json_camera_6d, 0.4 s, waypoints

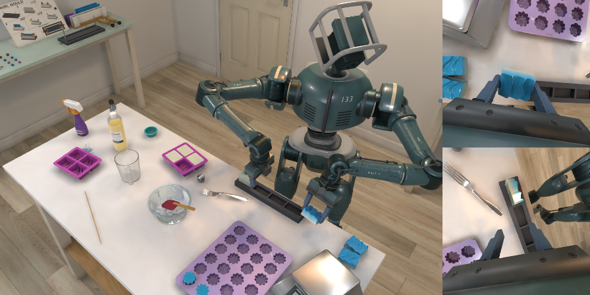R 143 116 1417, 6 57 82, 72 -60 36, 54. L 327 234 1329, -28 85 45, -67 -51 54, 64. Base. Camera 2053, -2 -76 -65
{"right": {"position": [0.143, 0.116, 1.417], "rotation": [-0.694, -0.564, 0.447, 0.717, -0.595, 0.363], "gripper": 0.054}, "left": {"position": [0.327, 0.234, 1.329], "rotation": [-0.687, 0.144, -0.712, -0.668, -0.509, 0.542], "gripper": 0.064}, "base": [0.000, 0.000, 0.000]}

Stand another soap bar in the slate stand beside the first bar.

{"right": {"position": [0.177, 0.136, 1.324], "rotation": [-0.629, -0.593, 0.503, 0.734, -0.665, 0.133], "gripper": 0.054}, "left": {"position": [0.268, 0.198, 1.313], "rotation": [-0.582, -0.255, -0.772, -0.559, -0.565, 0.607], "gripper": 0.060}, "base": [0.000, 0.000, 0.000]}
